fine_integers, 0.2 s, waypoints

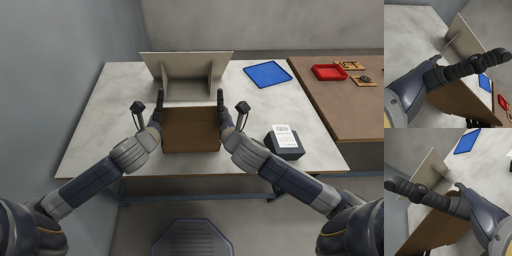R 468 -38 1010, 51 80 -32, 70 -60 -38, 96, tips 122 1 31, 27 143 97, 4 154 102, -19 148 94, -40 127 80. L 467 45 1009, 50 -80 -33, -71 -60 38, 96, tips 122 -2 32, 27 -143 97, 4 -153 102, -18 -150 91, -42 -123 85. Base. Head 0 55. Camera 105 0 1461, 57 0 -82, 0 -100 0
46764,-3787,101006,-19897,-6069,-11277,9600,12170,109,3136,2654,14318,9667,407,15394,10169,-1856,14806,9380,-3987,12670,8035,46712,4486,100898,19890,-6129,11178,9600,12240,-238,3241,2701,-14326,9681,447,-15311,10209,-1820,-14988,9089,-4182,-12307,8502,0,0,0,-13,9601

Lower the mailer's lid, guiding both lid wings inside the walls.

46647,-3273,101000,-19776,-6020,-11246,9600,12171,111,3118,2656,14402,9575,507,15794,9569,-1856,15106,8880,-4287,12570,8135,46622,4010,100982,19784,-6078,11165,9554,12201,-26,3206,2692,-14344,9619,424,-15303,10259,-1720,-14488,9689,-3882,-12707,8002,12,-5,-1,-25,9593
